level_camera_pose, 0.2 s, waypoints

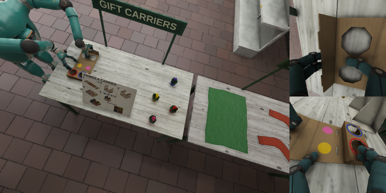R -520 1200 766, 71 57 -41, -21 -38 -90, 102, tips 0 -60 145, 12 59 147, -12 59 147. L -396 1221 928, 11 94 33, -24 35 -91, 39, tips 0 26 128, 12 -29 132, -12 -29 132. Base. Camera 1240, 11 92 37, 99 -12 0
R370800441571557459479462410102t500500500i500500500m500500500 L401805482511594533476535409039t500500500i500500500m500500500 B500500500

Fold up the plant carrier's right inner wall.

R370803441570559461481462409106t500491498m500490502 L401807482511592538476540412040t500505504i500504497m500504498
